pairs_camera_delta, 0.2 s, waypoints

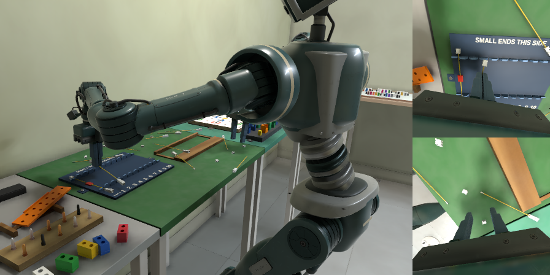R 123 1 1337, -11 97 23, -67 -24 70, 40. L -325 73 1025, -4 95 30, 64 -21 74, 1. Base. Camera 446, 4 -95 -30

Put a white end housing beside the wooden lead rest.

R: position x=+23 y=-1 z=+19 rotation rx=+3.4 ry=+3.5 rz=-3.3 | L: position x=-26 y=+4 z=-12 rotation rx=+0.3 ry=-8.4 rz=-2.4 grip=-1 | base forward=+0 left=+0 turn_left=+0.0
